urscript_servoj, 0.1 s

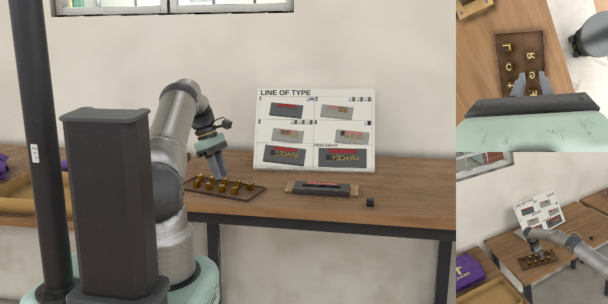R joints -11 69 0 40 -18 81 120, 728 57 63, -9 -33 -94, -96 27 0, 28. Torso joints 519. Base. Camera -883 -385 608, 93 24 -27, 24 -97 -3
servoj([-0.1834, 1.1985, -0.0069, 0.6973, -0.3075, 1.4124, 2.1020])
rq_move(191)
set_torso([0.519])
set_base([0.000, 0.000, 0.0000])

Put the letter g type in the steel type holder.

servoj([-0.1845, 1.2134, -0.0085, 0.7055, -0.3086, 1.3881, 2.1010])
set_base([0.000, 0.000, 0.0001])
